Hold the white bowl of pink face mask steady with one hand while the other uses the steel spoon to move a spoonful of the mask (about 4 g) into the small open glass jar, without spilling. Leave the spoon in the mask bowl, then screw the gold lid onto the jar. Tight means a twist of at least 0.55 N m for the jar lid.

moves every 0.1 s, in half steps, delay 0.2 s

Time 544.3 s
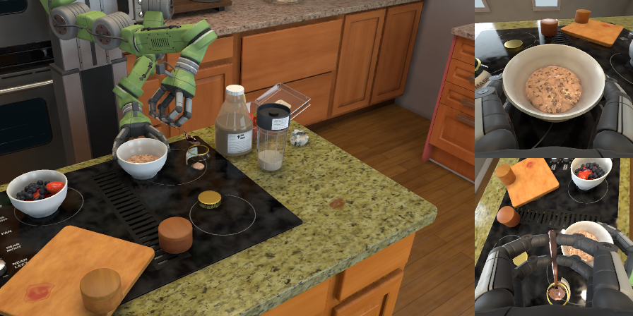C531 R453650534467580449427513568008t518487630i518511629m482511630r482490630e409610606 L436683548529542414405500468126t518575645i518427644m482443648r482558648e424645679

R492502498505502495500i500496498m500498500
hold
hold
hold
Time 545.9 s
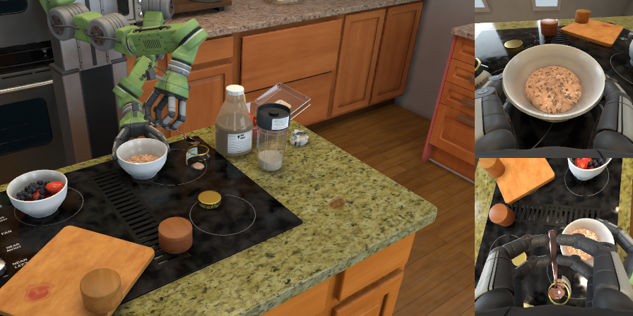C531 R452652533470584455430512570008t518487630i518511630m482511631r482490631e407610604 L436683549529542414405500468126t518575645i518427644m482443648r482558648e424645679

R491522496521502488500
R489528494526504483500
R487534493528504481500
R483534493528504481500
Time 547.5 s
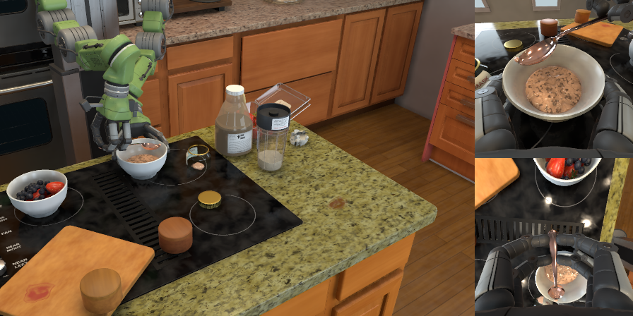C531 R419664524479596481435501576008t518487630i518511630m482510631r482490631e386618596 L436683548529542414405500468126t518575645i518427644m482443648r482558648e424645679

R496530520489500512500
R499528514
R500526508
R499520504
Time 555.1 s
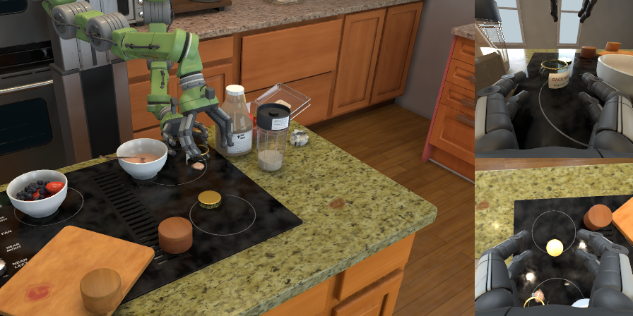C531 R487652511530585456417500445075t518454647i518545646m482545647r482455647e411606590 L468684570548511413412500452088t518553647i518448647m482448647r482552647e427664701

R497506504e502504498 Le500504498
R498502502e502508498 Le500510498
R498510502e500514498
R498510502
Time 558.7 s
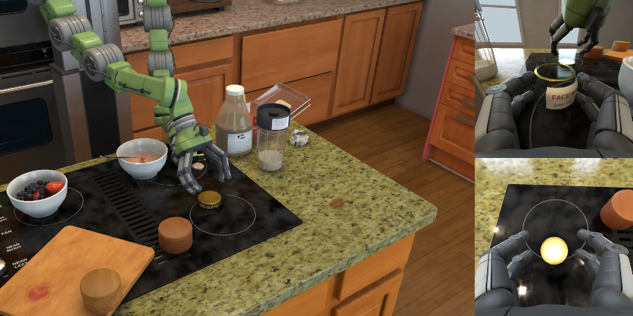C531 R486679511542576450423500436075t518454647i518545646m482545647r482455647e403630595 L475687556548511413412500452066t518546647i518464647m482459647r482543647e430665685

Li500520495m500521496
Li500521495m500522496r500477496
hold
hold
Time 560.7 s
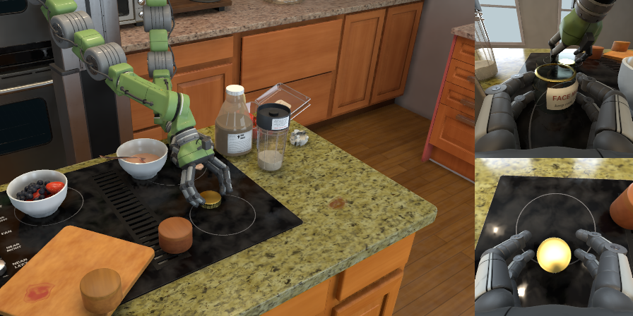C531 R488688509542575449423500436062t518461647i518539647m482539647r482461647e405628593 L475687556548511413412500452060t519540646i518464647m482461646r482541646e430665685

Rt500507498i500488498m500487498r500514498
Rt500512497i500481496m500480495r500521495
R497494504i500483496m500479495r500521495
R497488504i500490498m500480496
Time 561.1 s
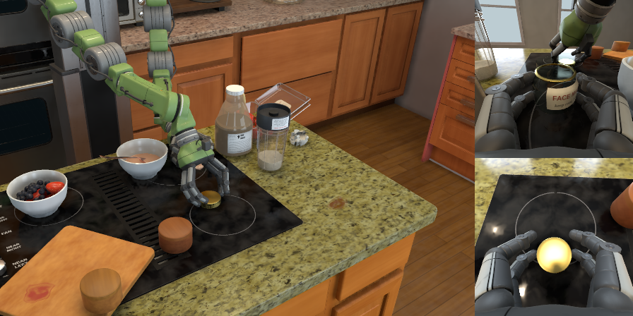C531 R488688509542575449423500436040t518470645i518526645m482536647r482464646e405628593 L475687556548511413412500452060t519540646i518464647m482461646r482541646e430665685

R496480511500498500500t500493502i500512503m500496500r500503500
R494474519500494500500m500495500r500504500
R489466535500490500500t500493502m500494500
R487460548500486500500i500506501m500493500r500506500
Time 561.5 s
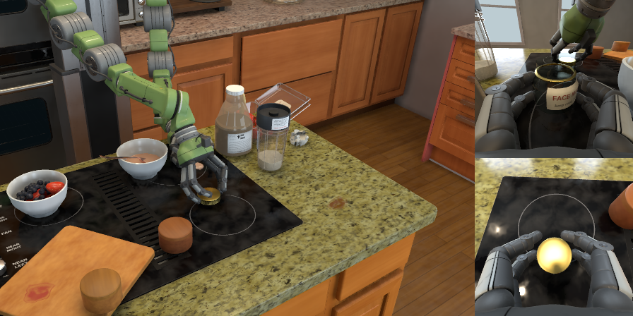C531 R488684511543575450425500434041t518470646i518526646m482537647r482463647e403630595 L475687556548511413412500452060t519540646i518464647m482461646r482541646e430665685

R484458560500484500500m500492500r500507500
R483456568500480500500m500491499r500508499
R482458572500478500500m500491499r500509499
R482458572500478500500m500490499r500510499
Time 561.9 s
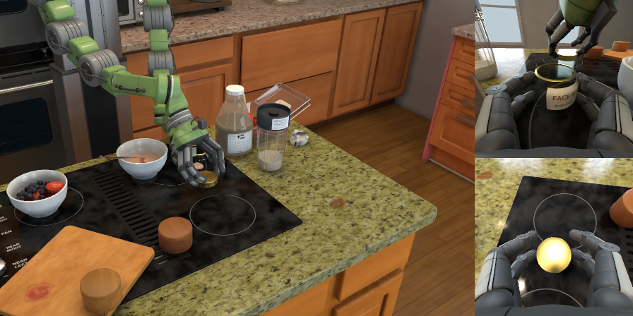C531 R485676523549575455433500426049t518468646i518532646m482536647r482463647e396638602 L475687556548511413412500452060t519540646i518464647m482461646r482541646e430665685

R483462564500482500500r500511499
R487468555502484500500m500489498r500512499
R490476541502488500500m500488498r500512499
R493484525500492500500m500487498r500513498
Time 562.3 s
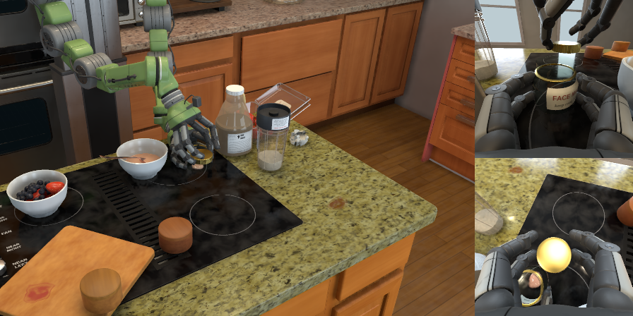C531 R481668537555575463444500417049t518468646i518532646m482536647r482464647e391642609 L475687556548511413412500452060t519540646i518464647m482461646r482541646e430665685

R498492512r500514498
Rm500486497
R500498502r500515497
Rm500485497r500516497
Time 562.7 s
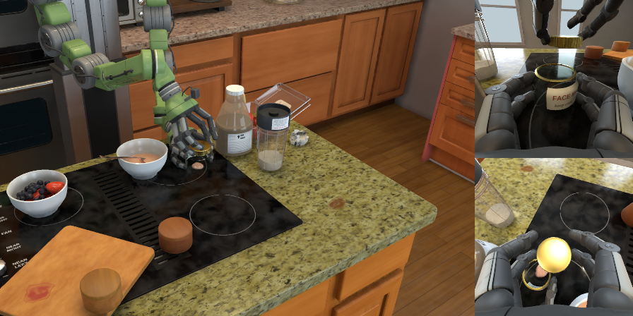C531 R481666540556575465447500415049t518468646i518532646m482536647r482464647e389643610 L475687556548511413412500452060t519540646i518464647m482461646r482541646e430665685

R497498504m500485497
R496498509m500484497r500517497
R496500520m500483496
R494502531r500518496
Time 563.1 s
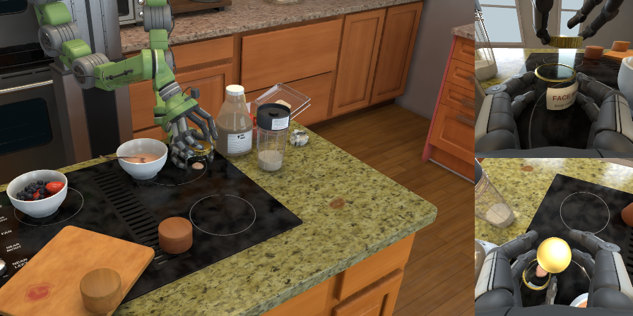C531 R480666541556575465447500415049t518468646i518532646m482536647r482464647e389643610 L475687556548511413412500452060t519540646i518464647m482461646r482541646e430665685

R492504541m500482496r500519496
R489504545
R490502543m500481496r500520495
R494502533
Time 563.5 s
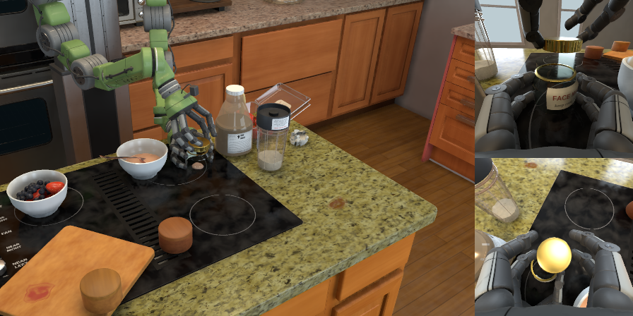C531 R479667548556575464447500416049t518468646i518532646m482536647r482464647e386646615 L475687556548511413412500452060t519540646i518464647m482461646r482541646e430665685

R495502524m500480496r500521495
Rm500479496r500521495
R499498506r500522495
Rm500478495
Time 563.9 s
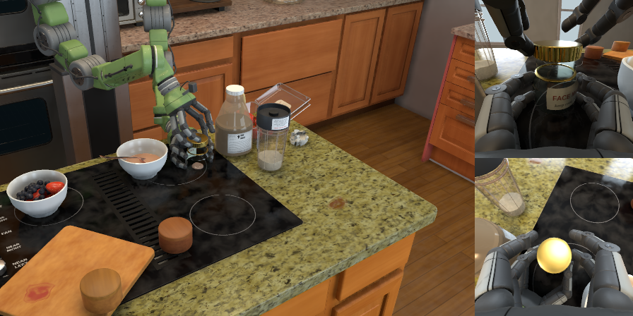C531 R478667553556575464447500416049t518468646i518532646m482536647r482465647e384648618 L475687556548511413412500452060t519540646i518464647m482461646r482541646e430665685

R498498502m500477495r500523494
hold
Rm500476495r500524494
R500500502
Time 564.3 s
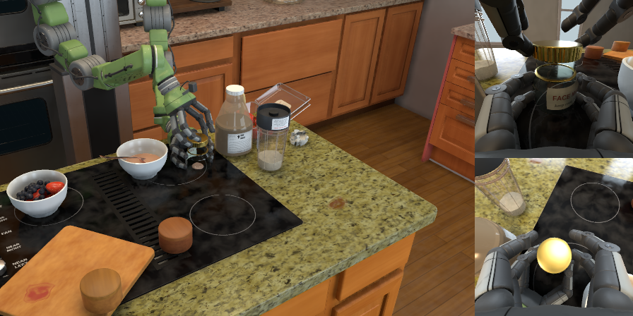C531 R478667553556575465447500415049t518468646i518532646m482536647r482465647e384648618 L475687556548511413412500452060t519540646i518464646m482461646r482541646e430665685

Rm500475494r500524494
R500502502m500474494r500525494
R500506502
R500508502m500473494r500526494
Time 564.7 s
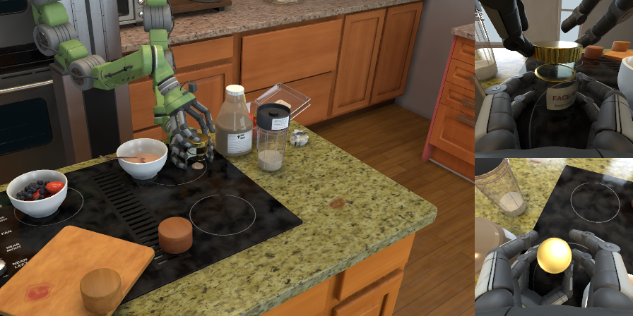C531 R478668553556575465447500415049t518468646i518532646m482536647r482465647e384648618 L475687556548511413412500452060t519540646i518464647m482461646r482541646e430665685

R500508502r500526493
R498510502m500472493r500527493
R498510502
R498510502m500471493
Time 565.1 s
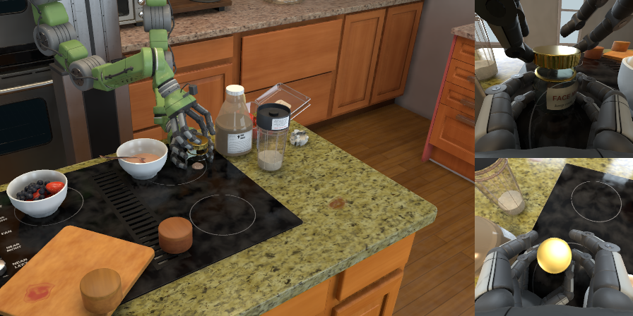C531 R478670553556575465447500415049t518468646i518532646m482536647r482465647e384648618 L475687556548511413412500452060t519540646i518464646m482461646r482541646e430665685

R500506502r500528492
Rm500470492
Rr500529492
Rm500469492
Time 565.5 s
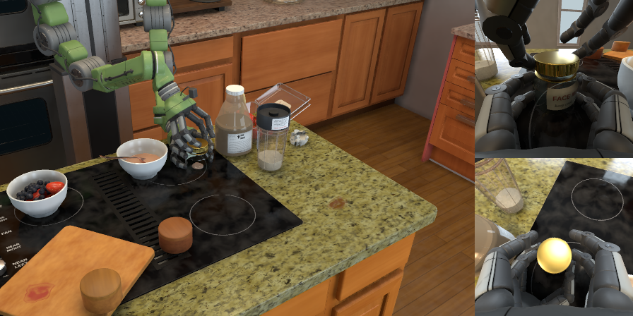C531 R478672553556575465447500415049t518468646i518532646m482536647r482465647e384649618 L475687556548511413412500452060t519540646i518464646m482461646r482541646e430665685

Rr500530492
Rm500468491
Rt500493500i500507500m500474493r500524494 Lt500477496i501533491m501535490r501464491
Rt500489500i500511500m500479495r500518495 L498500500t500465490i500548480m500549479r500449481
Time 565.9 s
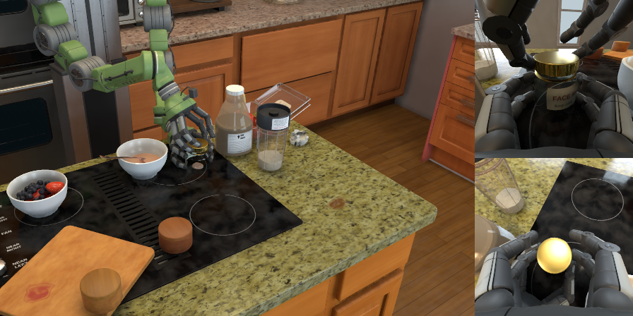C531 R478671553556575465447500415049t518468646i518532646m482536647r482465647e384649618 L475687556548511413412500452060t519540646i518464646m482461646r482541646e430665685

Rm500481495r500517496 Lt500465489i500549479m500550478r500447479
Rm500482496r500515496 L500500502
Ri500503500m500483496r500514497
Rm500485496r500512497
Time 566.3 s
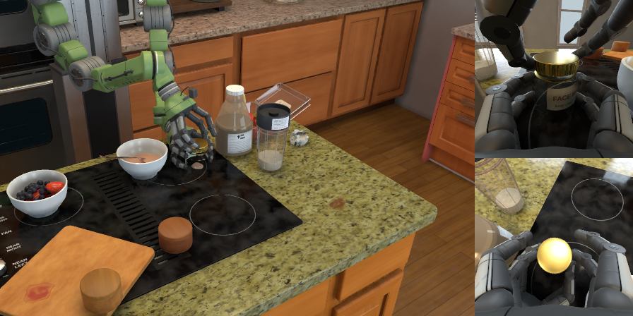C531 R478672553556575465447500415069t518457646i518542646m482536647r482465646e384649618 L475687556548510413412500452058t519539646i518464646m482462646r482541646e430665685

Rm500486497r500511498
Rm500488497r500510498
Rm500489498r500509498
Rm500490498r500507499
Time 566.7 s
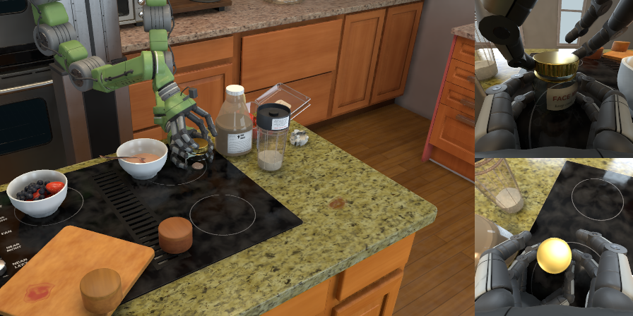C531 R478672553556575465447500415070t518457646i518543647m482536646r482464646e384649618 L475687556548511413412500452058t519539646i518464646m482462646r482541646e430665685

Rm500492499r500506499
Rm500493499r500504499
Rm500494499r500503500
Rm500496499r500502500
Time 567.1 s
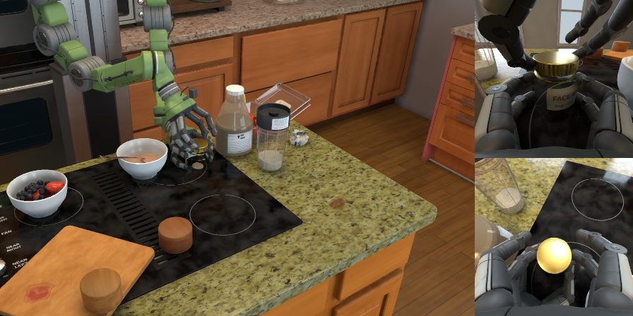C531 R478672553556575465447500415070t518457646i518543647m482536646r482463646e384649618 L475687556548511413412500452058t519539646i518464646m482462646r482541646e430665685

Rm500497500r500501500
Rm500498500r500500501
Rm500499500r500499500
Rm500500501r500498500
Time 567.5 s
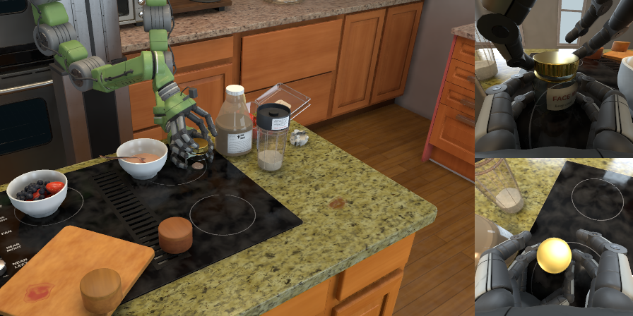C531 R478672553556575465447500415070t518457646i518543647m482537646r482462646e384649618 L475687556548511413412500452058t519539646i518464646m482462646r482541646e430665685

Rm500501500r500496500
Rm500502500r500495500
Rm500502500
Rm500503500
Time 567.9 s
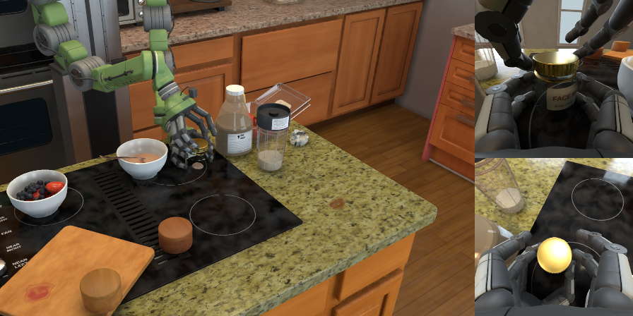C531 R478671553556575465447500415070t518457646i518543647m482539647r482459647e384649618 L475687556548511413412500452058t519539646i518464646m482462646r482541646e430665685

Rm500504500
hold
hold
hold
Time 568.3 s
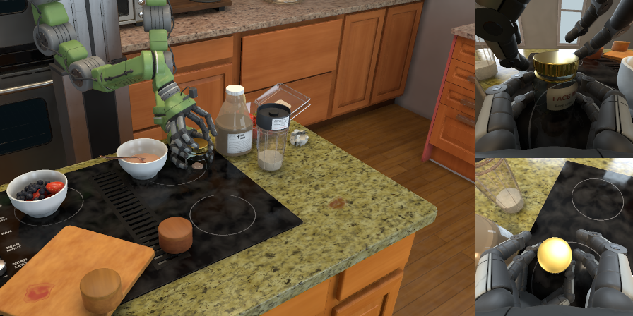C531 R478671553556575465447500415070t518457646i518543647m482542647r482457647e384649618 L475687556548511413412500452058t519539646i518464646m482462646r482541646e430665685

Li501549479m501550478r501448479
hold
R498500502502500502500
R498500502503500505500 Li501549479m501550478r501448479
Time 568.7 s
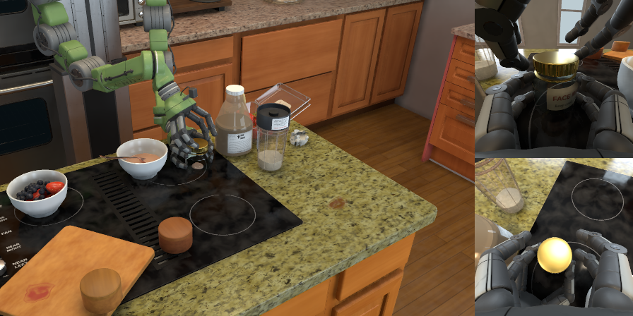C531 R478671553556575465447500415070t518457646i518543647m482543647r482457646e384649618 L475687556548511413412500452058t519539646i518464646m482462646r482541646e430665685

R500498502506500509500 Li501549479m501550478r501448479
R500500502511500518500 Li501549479m501550478r501448479
R500500502515500525500 Li501549479m501550478r501448479
R498500502517500530500 Li501549479m501550478r501448479
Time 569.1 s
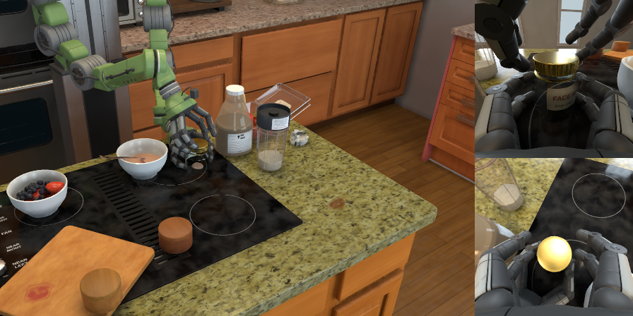C531 R477672554550581469447500415070t518457646i518543647m482543647r482457646e387646616 L475687556548511413412500452058t519539646i518464646m482462646r482541646e430665685

R497498504519500530500 Li501549479m501550478r501448479
R497500504519500530500 Li501549479m501550478r501448479
R498500502519500530500 Li501549479m501550478r501448479
R498500502519500530500 Li501549479m501550478r501448479
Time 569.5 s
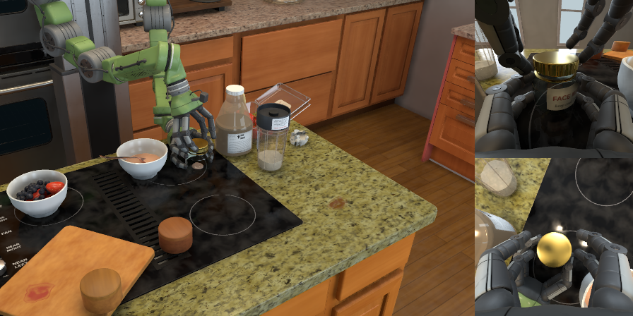C531 R477673554531593480447500415071t518457646i518543647m482543647r482457646e397635610 L475687556548511413412500452058t519539646i518464646m482462646r482541646e430665685

R498500502519500530500 Li501549479m501550478r501448479
R498500502519500530500 Lt499466490i502549479m501550478r502448479
R498500502515500525500 Li502549479m502550478r502448479
R497500504511500518500 Li502549479m502550478r502448479
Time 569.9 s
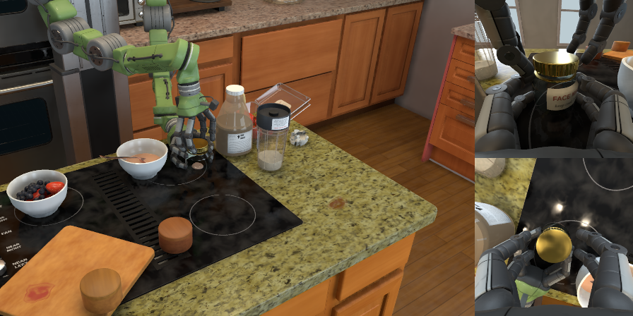C531 R476674554509599494447500415071t518457646i518543647m482543647r482457646e408621602 L475687556548511413412500452058t519539646i518464646m482462646r482541646e430665685

R497500504506486509500 Li502549479m502550478r502448479
R497498504503460505500 Li502549479m502550478r502448479
R496498501502440500500 Li502549479m502550478r502448479
R498498502500434500500 Li502549479m502550478r502448479
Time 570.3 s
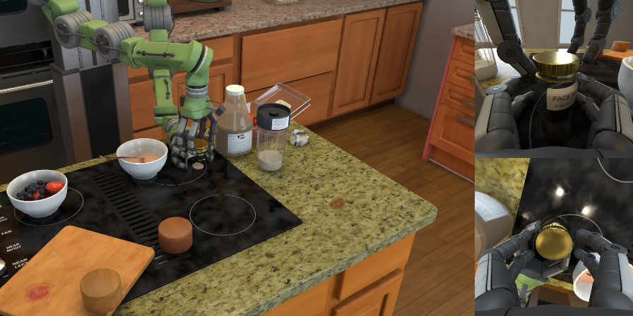C531 R475674555499600500459500409071t518457646i518543647m482543647r482457646e412614599 L475687556548511413412500452058t519539646i518464646m482462646r482540646e430665685

R498498500498450500500 Li502549479m502550478r502448479
R500498502500476500500 Li502549479m502550478r502448479
Li502549479m502550478r502448479
Li502549479m502550478r502448479
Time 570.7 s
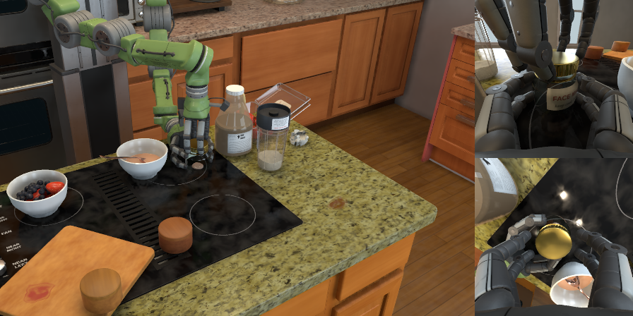C531 R475674555499600500493500400071t518457646i518543647m482543647r482457646e412612599 L475687556548511413412500452058t519539646i518464646m482462646r482540646e430665685

Li502549479m502550478r502448479
Rt500506500i500494500m500494500r500506500 Li502549479m502550478r502448479
Rt500511500i500489500m500489500r500511500 Li502549479m502550478r502448479
R498498500t500512500i500488500m500488500r500512500 Li502549479m502550478r502448479
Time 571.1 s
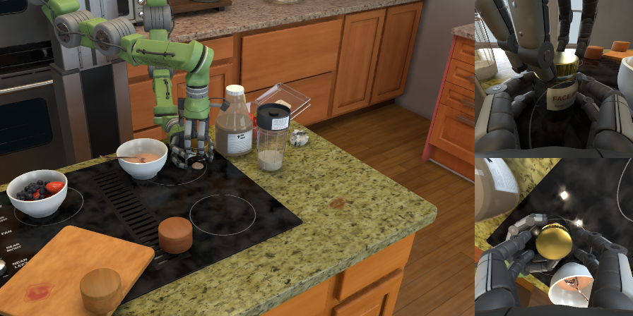C531 R475674555499600500493500400069t518458646i518543647m482543647r482458647e412612599 L475687556548511413412500452058t519539646i518464646m482462646r482540646e430665685

Rt500512500i500488500m500488500r500512500 Li502549479m502550478r502448479
Rt500511500i500488500m500488500r500512500 Li502549479m502550478r502448479
Rt500509498i500488497m500488497r500512497 Li502548479m502550478r502448479
Rt500522492i500469488m500469488r500530488 Li502548479m502550478r502448479
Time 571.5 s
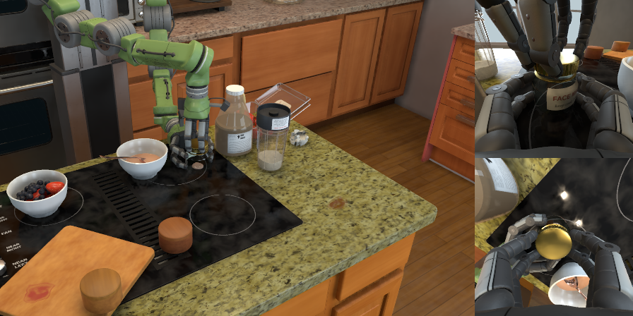C531 R475674555499600500493500400047t519468647i518532647m482531647r482469647e412612599 L475687556548511413412500452058t519539646i518465646m482462646r482541646e430665685

Rt500534485i500454476m500454476r500545476 Li502548479m502550478r502448479
Rt500534485i500454476m500454476r500546476 Li502548479m502550478r502448479
Rm500455477r500545477 Li502548479m502550478r502448479
Ri500455477m500456478 Li502548479m502550478r502448479
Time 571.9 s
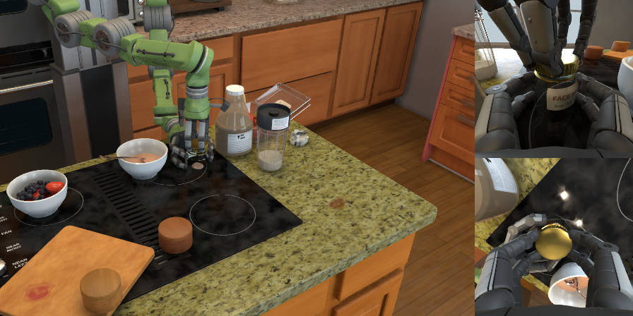C531 R475674555499600500493500400043t520471646i518530646m482529646r482471646e412612599 L475687556548511413412500452058t519539646i518465646m482462646r482541646e430665685

Li502548479m502550478r502448479
Rt498532486 Li502548479m502550478r502448479
Li502548479m502550478r502448479
R500498502498504500500 Li502548479m502550478r502448479
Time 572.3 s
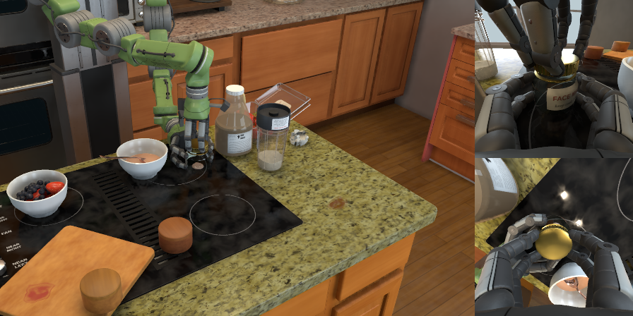C531 R475674555499600500493500400043t520471646i518530646m482529646r482471646e412612599 L475687556548511413412500452058t519539646i518465646m482462646r482541646e430665685

R500500502498510500500 Li502548479m502550478r502448479
R498500502500524500500 Li502549479m502550478r502448479
R498500502500546498500 Li502549479m502550478r502448479
R498500502500570500500 Li502548479m502550478r502448479
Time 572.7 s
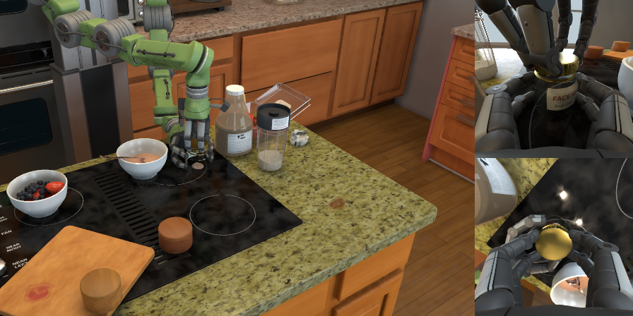C531 R475674555499600500484500401043t519471646i518530646m482529646r482471646e412612599 L475687556548511413412500452058t519539646i518465646m482462646r482541646e430665685

R498500502500592500500 Li502548479m502550478r502448479
R498500502500604500500 Li502548479m502550478r502448479
R498500502500608500500 Li502548479m502550478r502448479
R498500502500610500500 Li502548479m502550478r502448479
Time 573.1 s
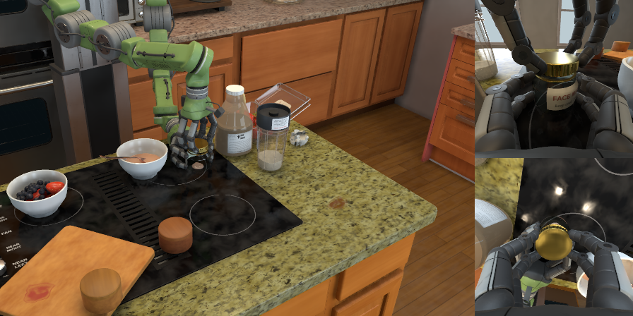C531 R475674555500600500428500430043t519471646i518529646m482529646r482471646e412616599 L475687556548511413412500452058t519539646i518465646m482462646r482541646e430665685

R498500502500610500500 Li502548479m502550478r502448479
R498500502500610500500 Li502548479m502550478r502448479
R498500502500610500500 Li502548479m502550478r502448479
R498500502500610500500 Li502548479m502550478r502448479
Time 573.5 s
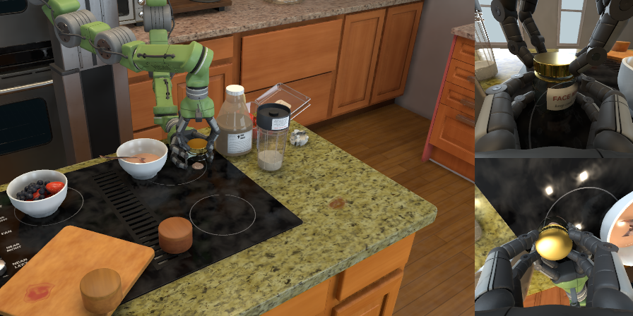C531 R476674555500600500400500505043t519471646i518529646m482529646r482471646e413619599 L475687556548511413412500452058t519539646i518465646m482462646r482541646e430665685

R498500502500610500500 Li502548479m502550478r502448479
R498500502500608500500 Li502548479m502550478r502448479
R498500502498608500500 Li502548479m502550478r502448479
R498498502498610500500 Li502548479m502550478r502448479
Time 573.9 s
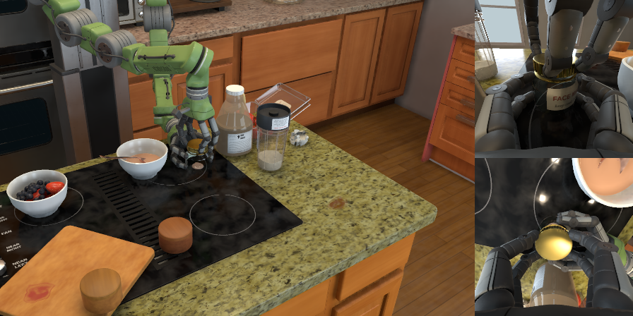C531 R476675555499600500435499576043t519471646i518529646m482529646r482471646e413621599 L475687556548511413412500452058t519539646i518465646m482462646r482541646e430665685

R498498502500610500500 Li502548479m502550478r502448479
R498500502500610500500 Li502548479m502550478r502448479
R498500502500610500500 Li502548479m502550478r502448479
R498498502498610500500 Li502548479m502550478r502448479
